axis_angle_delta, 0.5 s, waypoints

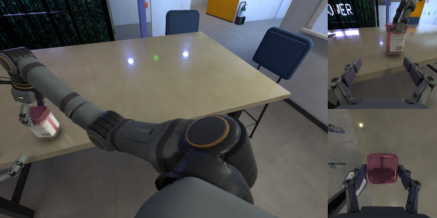R 708 -200 129, 29 18 -94, 52 -85 0, 81. L 688 -51 66, 50 -85 -14, -86 -51 -1, 106. Camera 93 -72 550, 33 -63 -70, -89 -46 0

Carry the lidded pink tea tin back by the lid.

right position: -5.8 -12.0 -0.1; rotation: -0.03 0.03 1.00 8.3; gripper: 6.7
left position: -0.5 0.8 0.2; rotation: -0.38 0.33 -0.87 0.8
